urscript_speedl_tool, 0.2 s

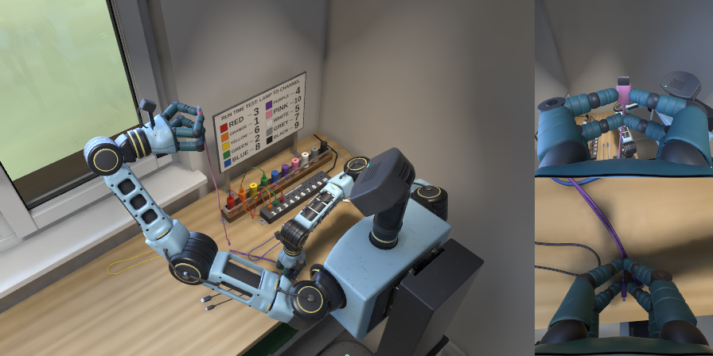R 55 1277 850, -5 100 7, 83 0 56, 0, tips 18 -6 132, 19 5 133, -19 9 132, -19 -10 132. L -139 573 759, 87 0 50, 50 0 -87, 10, tips 19 13 108, 19 -14 109, -19 -7 109, -19 6 109. Base. Camera 1294, -1 70 71, 100 2 0

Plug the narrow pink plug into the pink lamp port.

speedl(in_tool([0.000, 0.000, 0.000, 0.00, 0.00, 0.00]), a=5) # right
rq_move(255) # right
set_thumb([0.000, 0.000, 0.000]) # right
set_index([0.000, 0.000, 0.000]) # right
set_middle([0.000, 0.000, 0.000]) # right
set_ring([0.000, 0.000, 0.000]) # right
speedl(in_tool([0.000, 0.000, 0.000, 0.00, 0.00, 0.00]), a=5) # left
rq_move(255) # left
set_thumb([0.000, 0.000, 0.000]) # left
set_index([0.000, 0.000, 0.000]) # left
set_middle([0.000, 0.000, 0.000]) # left
set_ring([0.000, 0.000, 0.000]) # left
set_base([0.000, 0.000, 0.00])
